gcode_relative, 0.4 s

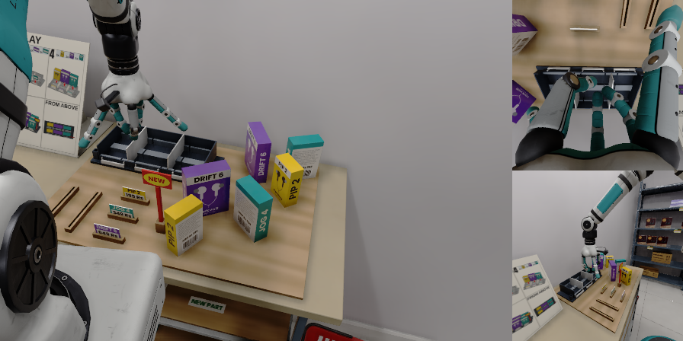R 639 84 153, -1 1 -100, 89 45 0, 15, tips 0 -16 147, 106 -34 135, 9 12 147, -9 12 147, -111 -36 131. Base. Camera -67 -183 637, 78 -3 -63, 3 -100 9

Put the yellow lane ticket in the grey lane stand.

G91 G1 X-66.7 Y-14.7 Z-17.8 A-0.7 B-0.2 C-30.3 S14.9
